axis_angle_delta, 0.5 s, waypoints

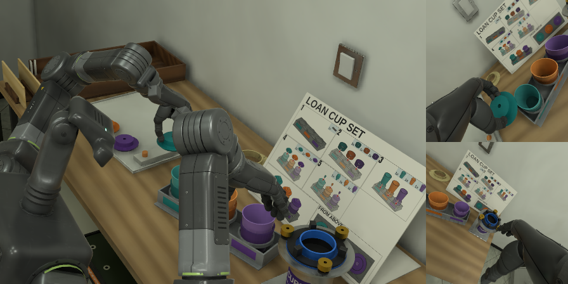R 395 -312 1123, 0 0 -100, 100 0 0, 96, tips 15 -12 123, 21 106 124, 4 106 125, -13 107 122, -28 104 102. L 494 141 1012, 0 0 -100, -100 10 0, 44, tips 15 -17 124, 24 -77 125, 6 -76 125, -10 -42 56, -22 -42 51. Base. Camera -106 -975 1759, 46 72 -51, 86 -50 8

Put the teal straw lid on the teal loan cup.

right position: 0.0 0.0 0.0
left position: 0.8 -6.2 -0.4; rotation: -0.23 -0.97 0.06 0.1; gripper: 3.0; thumb: 0.2 -2.1 -0.4; index: -0.1 1.3 -0.2; middle: 0.0 0.9 -0.2; ring: 0.0 0.0 0.0; little: 0.0 0.0 0.0
base: 0.0 0.0 0.0
